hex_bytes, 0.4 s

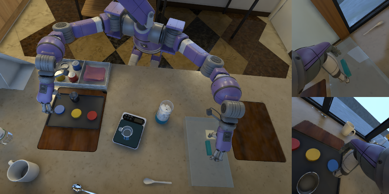R -396 774 381, 0 100 0, -21 0 -98, 67, tips 15 6 124, 24 88 125, 6 88 125, -10 40 66. L 379 747 177, 0 100 0, 4 0 100, 88, tips 15 5 124, 24 -98 126, 7 -98 125, -10 -40 66. Base. Camera 1697, 8 86 50, 100 -9 0

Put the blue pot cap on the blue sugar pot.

7FF80497E8008008006EF7FF8868007F37B78008007C48008007FF7ED800800800800800800165800800800800800800800800800800800800800800800
